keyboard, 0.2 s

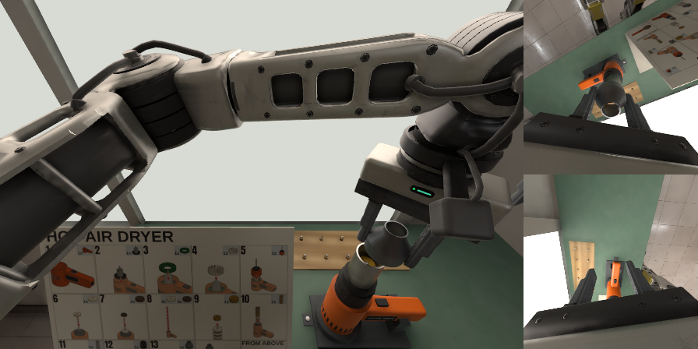R 414 230 211, 0 100 0, 30 0 -95, 54. L 164 238 164, 0 100 0, -77 0 64, 48. Base. Head 9 37. Camera 1362, 0 61 80, 100 0 0

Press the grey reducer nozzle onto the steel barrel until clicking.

L> d1 f11 w11 x4
